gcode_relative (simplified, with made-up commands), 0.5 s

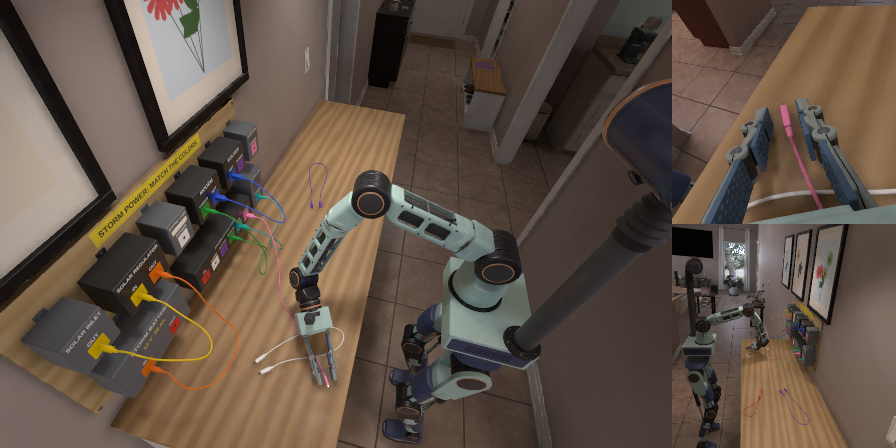R 388 275 22, -46 71 -53, 84 55 0, 30. Base. Camera 335 625 992, 13 -69 -71, -97 -25 7

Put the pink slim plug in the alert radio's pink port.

G91 G1 X0.0 Y0.0 Z0.0 A0.3 B-0.3 C0.2 S0.0
